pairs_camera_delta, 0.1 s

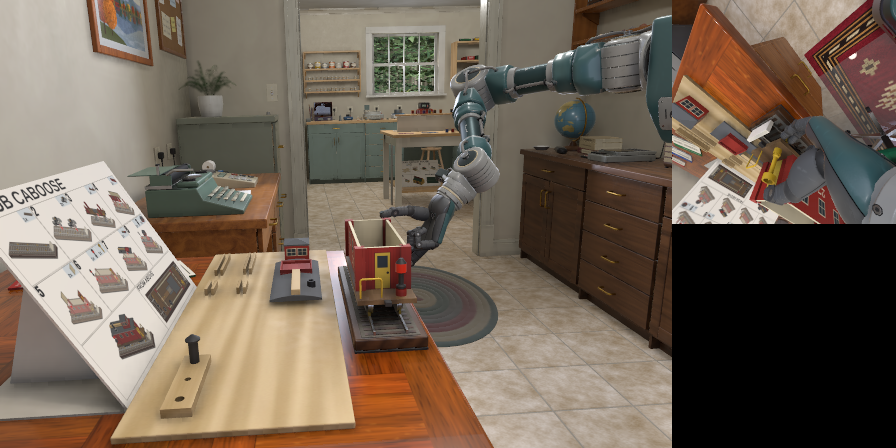R 106 25 1020, -96 18 -22, 13 96 25, 76, tips 15 1 125, 24 92 125, 6 93 125, -9 40 64, -21 39 58. Base. Camera 358, -3 -97 -23

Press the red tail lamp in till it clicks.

position x=+36 y=+2 z=-19 rotation rx=+0.3 ry=+1.6 rz=+0.7 grip=-1 thumb thumb_x=+0 thumb_y=+0 thumb_z=+0 index index_x=+0 index_y=+0 index_z=+0 middle middle_x=+0 middle_y=+1 middle_z=+0 ring ring_x=+0 ring_y=+0 ring_z=+2 little little_x=+0 little_y=+0 little_z=+1 | base forward=+0 left=+0 turn_left=+0.0
